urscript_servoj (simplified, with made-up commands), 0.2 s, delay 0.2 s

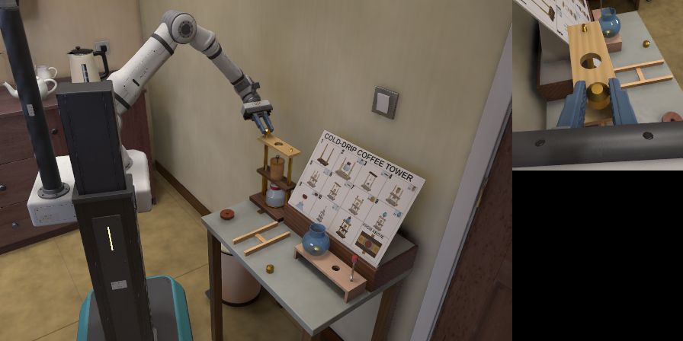R joints 67 44 94 -62 75 -43, 97 -576 309, -85 -19 -50, -22 98 0, 24. Torso joints 537. Base. Camera -1246 -140 929, 83 -25 -49, -27 -96 3
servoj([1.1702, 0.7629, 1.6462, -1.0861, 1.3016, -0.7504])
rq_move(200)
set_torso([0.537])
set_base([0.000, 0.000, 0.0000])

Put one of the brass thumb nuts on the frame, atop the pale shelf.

servoj([1.1707, 0.7777, 1.6455, -1.0899, 1.2943, -0.7382])
rq_move(219)
set_base([0.000, 0.000, 0.0002])
